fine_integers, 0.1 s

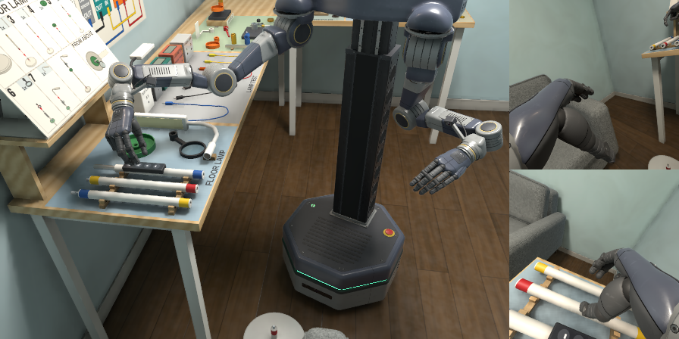R 682 -372 946, 6 39 -92, 91 36 21, 51, tips 15 14 124, 24 80 125, 6 80 125, -10 40 66, -22 39 60. L 286 307 832, 40 -50 -77, -86 9 -50, 96, tips 15 12 123, 21 -106 124, 4 -106 125, -13 -107 122, -28 -104 102. Base. Camera 1308 442 1604, -66 -45 -60, -53 84 -5
68151,-37175,94608,-15983,-24495,-5411,5087,1508,1390,12429,2363,8000,12517,596,7954,12538,-1011,4000,6608,-2167,3921,5956,28602,30688,83241,-18290,23173,-10615,9600,1504,1199,12308,2111,-10567,12423,401,-10621,12530,-1254,-10690,12154,-2814,-10437,10222,0,0,0

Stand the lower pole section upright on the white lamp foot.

68184,-37185,94041,-15993,-24484,-5418,4927,1516,1685,12429,2362,7752,12516,596,7713,12540,-1019,4004,6528,-2145,3928,5957,28630,30715,83221,-18296,23175,-10615,9600,1501,1198,12309,2112,-10566,12424,401,-10619,12530,-1257,-10690,12154,-2817,-10436,10223,-11,15,0
